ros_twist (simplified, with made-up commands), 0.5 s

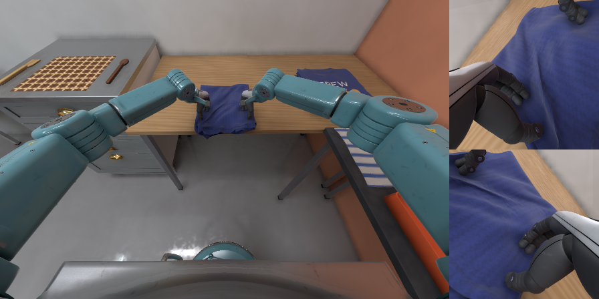R 690 -96 824, 1 0 -100, 97 26 1, 44, tips 15 18 124, 21 76 125, 5 76 126. L 687 93 823, 0 0 -100, -97 26 0, 44, tips 15 -17 124, 21 -77 125, 4 -77 125. Base. Head 0 55. Camera 171 0 1276, 58 0 -82, 0 -100 0

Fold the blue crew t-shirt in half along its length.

right_twist: {linear: {x: -0.020, y: -0.001, z: 0.000}, angular: {x: -0.02, y: 0.01, z: -0.02}}
right_gripper: {position: 0.045}
right_thumb: {thumb_x: 0.000, thumb_y: -0.002, thumb_z: 0.002}
right_index: {index_x: 0.000, index_y: 0.000, index_z: 0.000}
right_middle: {middle_x: -0.002, middle_y: 0.000, middle_z: -0.002}
left_twist: {linear: {x: -0.017, y: 0.000, z: 0.000}, angular: {x: 0.00, y: 0.00, z: 0.00}}
left_gripper: {position: 0.044}
left_thumb: {thumb_x: 0.000, thumb_y: -0.001, thumb_z: 0.002}
left_index: {index_x: 0.000, index_y: 0.000, index_z: 0.000}
left_middle: {middle_x: 0.000, middle_y: 0.000, middle_z: 0.000}
cmd_vel: {linear: {x: 0.000, y: 0.000}, angular: {z: 0.000}}
head: {pan: 0.00, tilt: 0.00}
